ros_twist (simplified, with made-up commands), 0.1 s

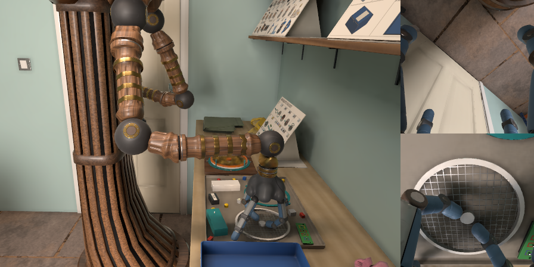R 552 -493 11, 0 0 -100, 70 -71 0, 28, tips 0 -24 163, 146 0 158, 0 24 163, -146 0 158. L -117 518 1, 0 0 -100, 0 -100 0, 195, tips 0 110 179, 110 0 179, 0 -110 179, -110 0 179. Base. Camera 337 -1375 611, 0 95 -31, 100 1 2

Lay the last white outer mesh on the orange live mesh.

right_twist: {linear: {x: -0.003, y: -0.003, z: -0.015}, angular: {x: 0.00, y: 0.00, z: 0.00}}
right_gripper: {position: 0.028}
right_thumb: {thumb_x: 0.000, thumb_y: 0.000, thumb_z: 0.000}
right_index: {index_x: 0.000, index_y: 0.000, index_z: 0.000}
right_middle: {middle_x: 0.000, middle_y: 0.000, middle_z: 0.000}
right_ring: {ring_x: 0.000, ring_y: 0.000, ring_z: 0.000}
left_twist: {linear: {x: 0.000, y: 0.000, z: 0.000}, angular: {x: 0.00, y: 0.00, z: 0.00}}
left_gripper: {position: 0.195}
left_thumb: {thumb_x: 0.000, thumb_y: 0.000, thumb_z: 0.000}
left_index: {index_x: 0.000, index_y: 0.000, index_z: 0.000}
left_middle: {middle_x: 0.000, middle_y: 0.000, middle_z: 0.000}
left_ring: {ring_x: 0.000, ring_y: 0.000, ring_z: 0.000}
cmd_vel: {linear: {x: 0.000, y: 0.000}, angular: {z: 0.00}}
